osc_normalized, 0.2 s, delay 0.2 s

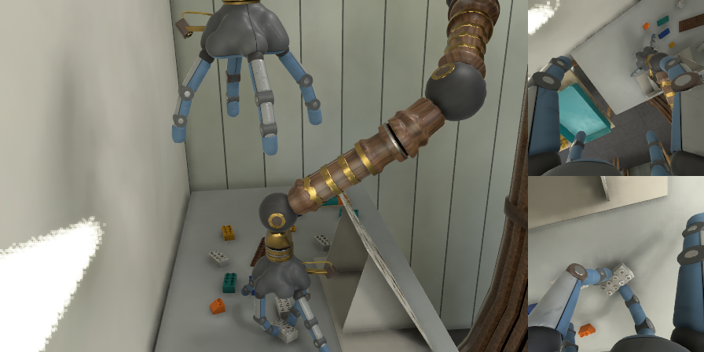R 682 -8 27, 0 -1 -100, 94 35 -1, 26, tips 0 -24 178, 142 0 161, 0 21 178, -144 0 160. L 773 154 551, 0 0 -100, 0 -100 0, 195, tips 0 110 179, 110 0 179, 0 -110 179, -110 0 179. Camera 964 912 769, -25 -90 -37, -96 28 -5

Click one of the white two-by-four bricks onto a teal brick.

[-0.001, -0.003, 0.087, 0.000, 0.000, 0.000, 0.90, 0.000, 0.000, 0.000, -0.027, 0.000, 0.018, 0.000, 0.000, 0.000, 0.036, 0.000, 0.024, 0.000, 0.000, 0.000, 0.000, 0.000, 0.000, -1.00, 0.000, 0.000, 0.000, 0.000, 0.000, 0.000, 0.000, 0.000, 0.000, 0.000, 0.000, 0.000]
